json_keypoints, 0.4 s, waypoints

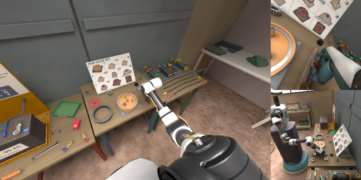R 544 -439 16, 0 1 -100, 99 -17 0, 15, tips 17 25 107, 17 67 108, 6 44 69, -10 41 61, -21 40 55. Base. Camera 95 -49 662, 58 -39 -72, -53 -85 3
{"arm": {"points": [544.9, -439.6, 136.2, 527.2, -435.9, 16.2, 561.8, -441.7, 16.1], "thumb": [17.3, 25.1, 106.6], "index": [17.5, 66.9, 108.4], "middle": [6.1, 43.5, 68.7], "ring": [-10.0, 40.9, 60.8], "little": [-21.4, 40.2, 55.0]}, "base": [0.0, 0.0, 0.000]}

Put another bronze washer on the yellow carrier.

{"arm": {"points": [545.0, -439.4, 162.2, 534.8, -436.8, 42.2, 554.6, -440.2, 42.2], "thumb": [17.3, 30.1, 104.6], "index": [18.4, 57.9, 105.4], "middle": [6.1, 44.1, 64.6], "ring": [-9.9, 42.6, 56.9], "little": [-21.4, 41.2, 53.0]}, "base": [0.1, -0.2, 0.000]}
